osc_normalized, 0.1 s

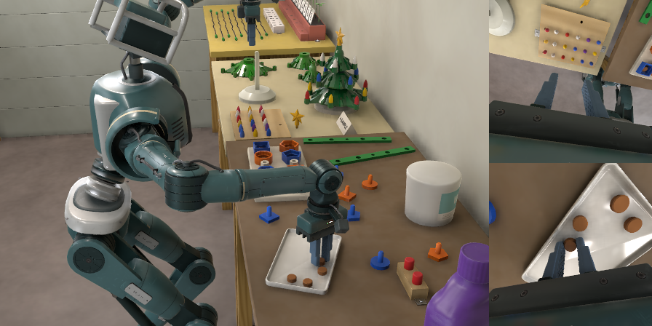R 447 -452 21, 0 0 -100, -87 -49 0, 20. L 379 443 283, -1 0 -100, 0 -100 0, 40. Base. Camera 181 -1631 862, 7 89 -45, 100 -9 -1

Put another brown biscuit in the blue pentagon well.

[0.003, 0.050, 0.050, 0.000, 0.000, 0.000, 0.64, 0.000, 0.000, 0.000, 0.000, 0.000, 0.000, 0.27, 0.000, 0.000, 0.000]
